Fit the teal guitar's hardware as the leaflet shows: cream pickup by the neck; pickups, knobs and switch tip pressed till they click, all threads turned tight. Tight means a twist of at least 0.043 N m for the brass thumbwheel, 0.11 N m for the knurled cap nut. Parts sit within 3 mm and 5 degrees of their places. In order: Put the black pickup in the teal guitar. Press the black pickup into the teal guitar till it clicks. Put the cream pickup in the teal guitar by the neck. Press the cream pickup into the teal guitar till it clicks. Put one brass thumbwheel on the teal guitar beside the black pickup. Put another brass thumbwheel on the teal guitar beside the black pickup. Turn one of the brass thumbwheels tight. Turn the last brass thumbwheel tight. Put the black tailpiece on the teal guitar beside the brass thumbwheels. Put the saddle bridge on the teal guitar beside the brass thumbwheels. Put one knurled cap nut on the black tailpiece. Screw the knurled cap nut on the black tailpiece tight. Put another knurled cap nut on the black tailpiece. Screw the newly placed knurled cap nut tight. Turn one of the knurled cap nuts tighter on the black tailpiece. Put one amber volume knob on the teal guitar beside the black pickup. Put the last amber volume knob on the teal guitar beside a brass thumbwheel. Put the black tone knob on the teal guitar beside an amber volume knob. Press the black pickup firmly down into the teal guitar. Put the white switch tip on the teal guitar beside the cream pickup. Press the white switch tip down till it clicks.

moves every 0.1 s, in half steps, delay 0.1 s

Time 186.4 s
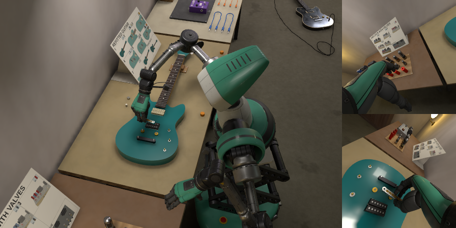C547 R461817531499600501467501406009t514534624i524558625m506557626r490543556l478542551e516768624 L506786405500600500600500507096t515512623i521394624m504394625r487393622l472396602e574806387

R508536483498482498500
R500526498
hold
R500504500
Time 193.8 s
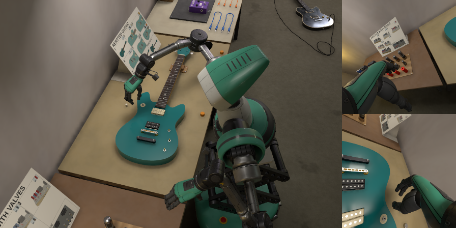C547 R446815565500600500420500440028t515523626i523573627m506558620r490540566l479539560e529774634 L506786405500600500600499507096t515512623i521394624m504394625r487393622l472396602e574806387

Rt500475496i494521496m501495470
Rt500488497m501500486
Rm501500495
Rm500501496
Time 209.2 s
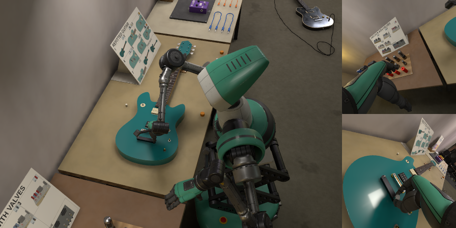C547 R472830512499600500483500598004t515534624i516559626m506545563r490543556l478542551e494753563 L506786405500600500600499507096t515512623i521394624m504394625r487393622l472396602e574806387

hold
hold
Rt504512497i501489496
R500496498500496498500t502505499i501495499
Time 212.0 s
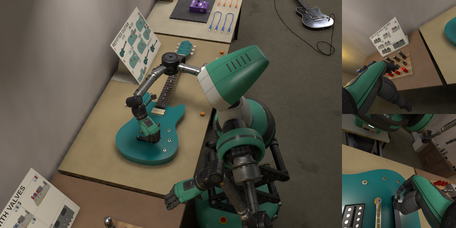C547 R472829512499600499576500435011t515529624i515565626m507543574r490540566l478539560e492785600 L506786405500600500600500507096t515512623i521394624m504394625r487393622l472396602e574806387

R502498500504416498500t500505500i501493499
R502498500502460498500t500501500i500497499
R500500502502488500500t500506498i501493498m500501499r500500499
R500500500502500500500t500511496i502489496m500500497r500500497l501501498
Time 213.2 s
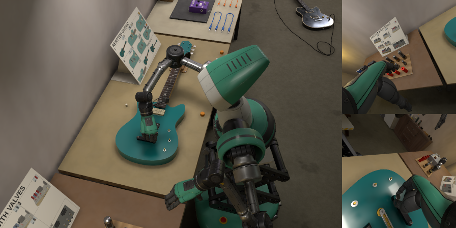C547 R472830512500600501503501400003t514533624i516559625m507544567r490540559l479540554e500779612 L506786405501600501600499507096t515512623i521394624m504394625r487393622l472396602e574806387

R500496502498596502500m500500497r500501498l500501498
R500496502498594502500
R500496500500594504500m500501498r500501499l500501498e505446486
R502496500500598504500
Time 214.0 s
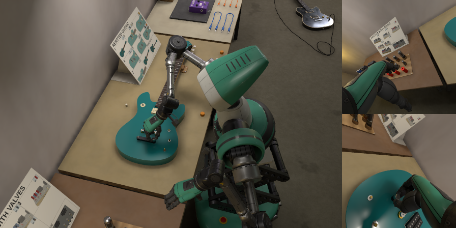C547 R472830512501600500402501480004t514533624i516559625m507545563r490542556l478542551e498762601 L505786405501600500600499507096t515512623i521394624m504394625r487393622l472396602e573806387

R502494498500626504500e463476374
R502494498502628502500e469490377
R500494498502628502500e487478380
R500494498502628502500e495480393
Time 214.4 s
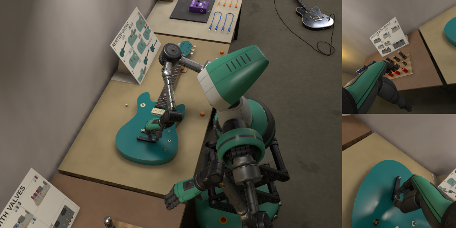C547 R472830512501600499422501562004t514533624i516559625m507545563r490543556l478542551e492758578 L505786405501600500600499507096t515512623i521394624m504394625r487393622l472396602e574806387

R502494498502626502500t505512496e509472402
R502494498500612502500e515472425
R500494498500570502500
hold
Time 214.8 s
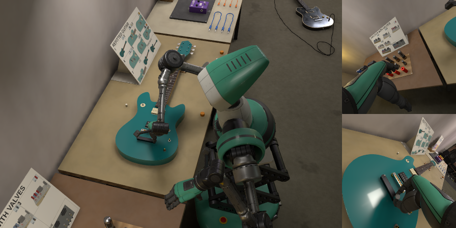C547 R472830512500600500480500598004t516534624i516559626m507545563r490543556l478542551e493754565 L506786405501600500600499507096t515512623i521394624m504394625r487393622l472396602e574806387

hold
hold
R498494498500498500500t503510497i502488496
R498494498500496500500t501504499i501494499
R498494498500494500500t500499500i500501500
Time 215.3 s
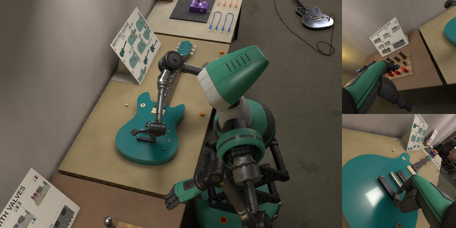C547 R472830512500600500484500599004t516534624i516560626m507545563r490543556l478542551e493754563 L506786405500600500600500507096t515512623i521394624m504394625r487393622l472396602e573806387

R500494498500484500500
R500496500500446500500t500498500i500501499e510478519
R500498500500406500500t500498500i500501499
R500496500502382500500t500496500i500502499
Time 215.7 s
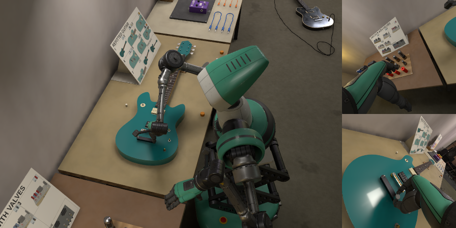C547 R472830512500600500469500595007t515532624i515563626m507545563r490543556l478542551e494753565 L506786404501600500600499507096t515512623i521394624m504394625r487393622l472396602e574806387

R502498500502378500500i500504500m500500502r500500503l500498504e515484584
R500498502502376500500t500497500m500499507r500499504l500499503
R500500502500376498500m500499505r500498507l501498505e524502613
R500500502500378498500l501500503
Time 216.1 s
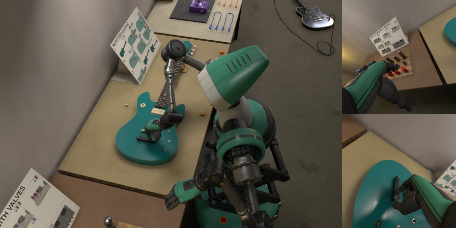C547 R472829512500600500405500531012t515528624i515566625m507544568r490542559l478540554e498749586 L506786405501600501600499507096t515512623i521394624m504394625r487393622l472396602e574806387

R502500502500378498500m499499504r500501503l500500503
R502502502500384500500r500500502l500500502e533538607
R500502504500392500500r500500502
R500500502500402500500m500500502l501500501
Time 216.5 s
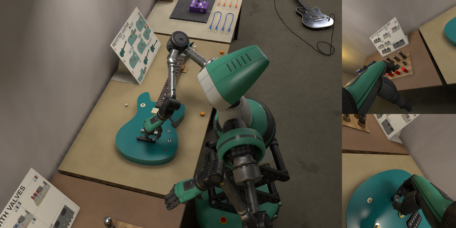C547 R472830512500600501413500451012t515528624i516567625m506542572r490541564l478540558e504756606 L506786405500600500600499507096t515512623i521394624m504394625r487393622l472396602e574806387

R498500502498410498500m500501502r500499501l501500501
R498502500498416498500
R498502500498416498500l500499501e486572523
R500502498500412496500e473602514
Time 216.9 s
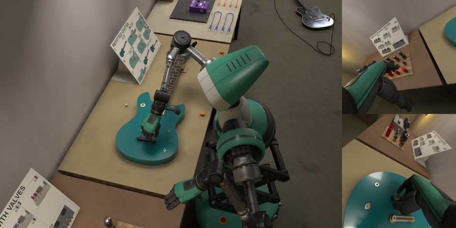C547 R472829512499600501451500413013t515527624i516567625m506543574r490540566l479540559e506762612 L506786405500600500600500507096t515512623i521394624m504394625r487393622l472396602e574806387

R500502500500408496500e464614495
R500504502500398496500
R500502500500386496500
R502500498500378498500
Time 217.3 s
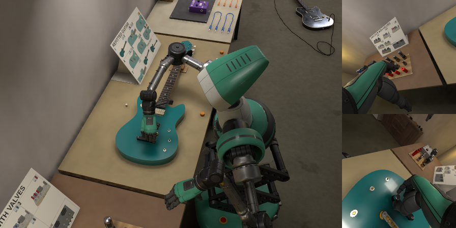C547 R472830512499600501513501401013t515527624i516567625m506543574r490540566l478539559e499781611 L506786405500600500600499507096t515512623i521394624m504394625r487393622l472396602e574806387

R502498496500376498500t500501500i500498500e448520403
R502498498502376498500t500504500i500495500
R502498498502380498500e463498394
R502500500502416498500t500504500i500495500
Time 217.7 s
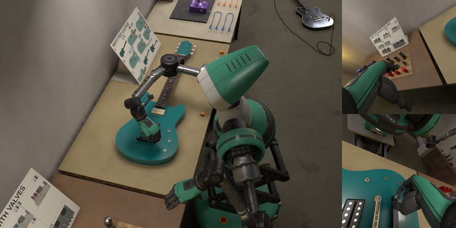C547 R472829512499600499588500453009t515530624i516564626m506543574r490540566l478539559e488786589 L506786405500600500600500507096t515512623i521394624m504394625r487393622l472396602e574806387

R500498500504460498500t500499500i500495500
R500500502504488500500i500495500
R500500500502500500500t500504499i500496498
R500500500500540502500t500510498i501492497m500500497r500501498l501501498
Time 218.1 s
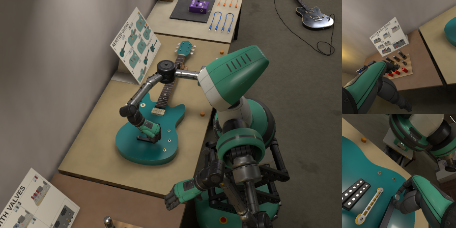C547 R472829512500600500598500479007t515530624i515560626m506543574r490540566l478539559e487786584 L506786405500600500600499507096t515512623i521394624m504394625r487393622l472396602e574806387

R498500500500588502500t501511497i502490496r500500497e523498578
R500500504500618502500t501511497m500500497r500500497l501501497
R500500504498628502500t502511497i502489496m500500497r500500497e547486607
R500500502498628502500m500500497r500500497l500500498
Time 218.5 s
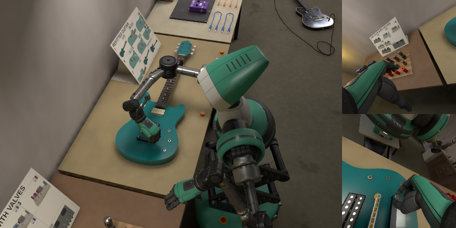C547 R472830512499600501577501436004t514532624i516559625m506544571r490540563l479540557e490785596 L506786405501600501600499507096t515512623i521394624m504394625r487393622l472396602e574806387

R498498502498626502500t504510497m500500497r500500497l500500498
R498498502498616502500m500500497r500500497l500500498e548454565
R500498502496604502500
R500496502498598502500t504510497i501490496m500500497r500501497l500501498e528446523
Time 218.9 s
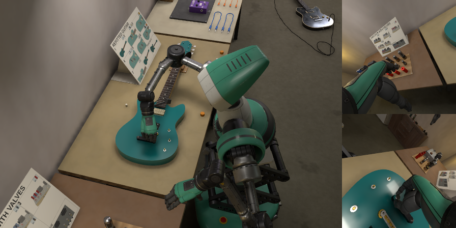C547 R472830512500600501494501400004t514533623i516559625m506544567r490540559l479540554e502777614 L506786405501600500600499507096t515512623i521394624m504394625r487393622l472396602e574806387

R500496502498596502500
R500496500498594504500i502488496m500500497l500501498e507446489
R502496500498598504500
R502494500500604502500i502489496m500501498r500501499l500501499
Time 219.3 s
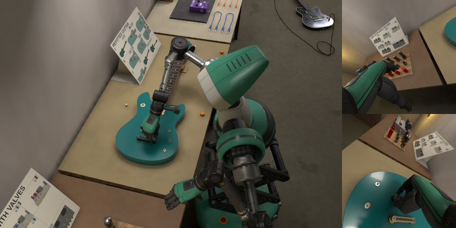C547 R472830512501600500441501419004t515533623i516559625m506544564r490541557l478541552e504770614 L506786405501600500600499507096t515512623i521394624m504394625r487393622l472396602e574806387

R500494498500610502500e465458423
R500494498500618502500
R500494498500624504500r500502499e459462380
R500494496500628504500
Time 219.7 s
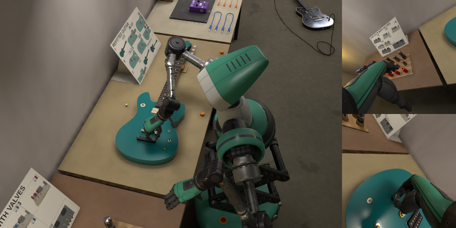C547 R472830512501600499400501491004t515533623i517559625m506545562r490542556l478542551e496761595 L506786405501600500600499507096t515512623i521394624m504394625r487393622l472396602e574806387

R500494496502628504500e469488377
R502494498502628502500e484482382
R502492498500626502500t505510497e497476395
R502492498500626502500e513462403
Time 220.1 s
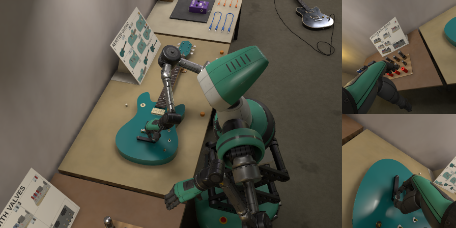C547 R472830512501600499422501562004t514533623i517559625m506545562r490543555l478542551e491760578 L505786405501600500600499507096t515512623i521394624m504394625r487393622l472396602e573806387

R500494498500612502500e515470423
R498492498502570502500
R498492498
R500494498500506500500
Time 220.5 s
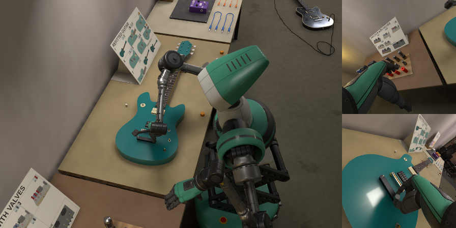C547 R472830512500600500484500599004t516533623i516560625m506545562r490543555l478542551e493755563 L506786405501600500600499507096t515512623i521394624m504394625r487393622l472396602e574806387

hold
Rt503508498i501489497
Rt501504499i500495499
R498494500500496502500t500499500i500500499
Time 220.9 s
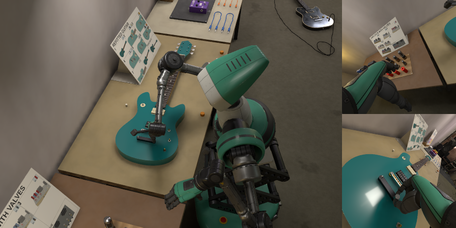C547 R472830512500600500485500599004t516534623i516560625m506545562r490543555l478542551e493755563 L506786405501600500600499507096t515512623i521394624m504394625r487393622l472396602e574806387

R500494500500494500500i501500499
R500496500500490500500t500498500i501501500
R500498500500460500500t500498500i500501500
R500500500500416500500t500498500i500501500
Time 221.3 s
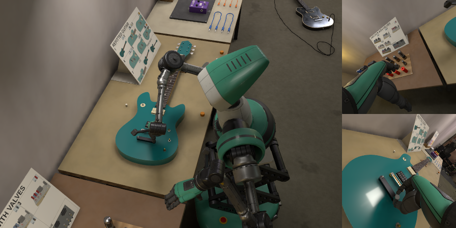C547 R472829512500600500481500598007t516532624i517562625m506545562r490543555l478542551e493754563 L506786405500600500600500507096t515512623i521394624m504394625r487393622l472396602e574806387

R502500500502386498500e515472560
R502498500502378500500t500499500i500502500m500499504r500499502l500499501
R500498502502378500500t500498500i499502500m500498507r500498506l501498505
R500500502500378498500i499502500m500498508r500498504l500499503e520502610
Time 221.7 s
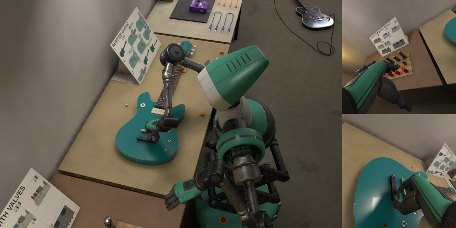C547 R472829512500600500417500556010t516530624i516564625m506544565r490543557l478541552e496750579 L506786405500600501600499507096t515512623i521394624m504394625r487393622l472396602e574806387

R500502502500376498500t499498501m500498504r500497504l501499505
R502500502500376498500i499501500m500500502r500498504l500499504e533524621
R502500502500382500500m500500502
R500500502500390500500l500499502e534534591
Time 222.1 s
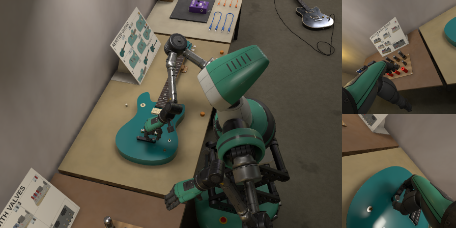C547 R472830512501600501401501484012t515527624i516566625m506542570r490539562l479540557e500753596 L506786405500600501600499507096t515512623i521394624m504394625r487393622l472396602e574806387

R500502502500398498500m500500502r500500502e528528567
R498500502498408498500m500501502
R498500502498416498500r500501501
R498502500498418498500r500501501e492562527
